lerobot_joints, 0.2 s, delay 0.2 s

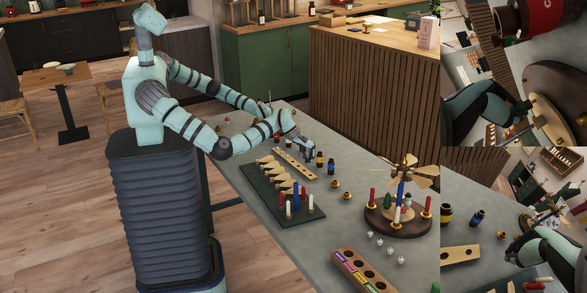R joints 46 31 -31 77 45 -101 95, 606 -264 118, 0 0 -100, 83 -56 0, 0, tips 12 36 104, 18 44 105, 3 41 105. L joints 53 27 -63 63 25 -99 64, 601 280 73, 3 85 -53, -100 5 4, 7, tips 13 -26 104, 13 -53 105, 6 -38 53. Torso joints 318. Base. Camera 203 -1643 928, 4 89 -45, 99 -9 -10
{"right_j1.pos": 45.7, "right_j2.pos": 31.4, "right_j3.pos": -30.6, "right_j4.pos": 76.9, "right_j5.pos": 44.9, "right_j6.pos": -100.5, "right_j7.pos": 95.1, "right_grip.pos": 0, "right_thumb_x.pos": 12.5, "right_thumb_y.pos": 36.2, "right_thumb_z.pos": 104.1, "right_index_x.pos": 17.9, "right_index_y.pos": 44.3, "right_index_z.pos": 105.0, "right_middle_x.pos": 3.2, "right_middle_y.pos": 41.3, "right_middle_z.pos": 105.2, "left_j1.pos": 53.2, "left_j2.pos": 26.8, "left_j3.pos": -62.9, "left_j4.pos": 62.6, "left_j5.pos": 25.5, "left_j6.pos": -99.3, "left_j7.pos": 63.5, "left_grip.pos": 9, "left_thumb_x.pos": 12.9, "left_thumb_y.pos": -26.0, "left_thumb_z.pos": 104.2, "left_index_x.pos": 12.8, "left_index_y.pos": -53.5, "left_index_z.pos": 104.8, "left_middle_x.pos": 5.6, "left_middle_y.pos": -37.7, "left_middle_z.pos": 52.7, "t1.pos": 317.6, "forward.pos": 0.0, "left.pos": 0.0, "turn_left.pos": 0.0}

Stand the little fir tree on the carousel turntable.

{"right_j1.pos": 45.7, "right_j2.pos": 31.4, "right_j3.pos": -30.6, "right_j4.pos": 76.9, "right_j5.pos": 44.9, "right_j6.pos": -100.5, "right_j7.pos": 95.1, "right_grip.pos": 0, "right_thumb_x.pos": 12.7, "right_thumb_y.pos": 39.9, "right_thumb_z.pos": 102.8, "right_index_x.pos": 17.6, "right_index_y.pos": 41.9, "right_index_z.pos": 104.1, "right_middle_x.pos": 3.4, "right_middle_y.pos": 40.0, "right_middle_z.pos": 104.5, "left_j1.pos": 52.9, "left_j2.pos": 26.0, "left_j3.pos": -64.0, "left_j4.pos": 60.7, "left_j5.pos": 23.9, "left_j6.pos": -97.2, "left_j7.pos": 64.1, "left_grip.pos": 0, "left_thumb_x.pos": 14.0, "left_thumb_y.pos": -38.2, "left_thumb_z.pos": 100.8, "left_index_x.pos": 14.9, "left_index_y.pos": -42.6, "left_index_z.pos": 101.6, "left_middle_x.pos": 5.6, "left_middle_y.pos": -37.8, "left_middle_z.pos": 52.7, "t1.pos": 317.6, "forward.pos": 0.0, "left.pos": 0.0, "turn_left.pos": 0.0}
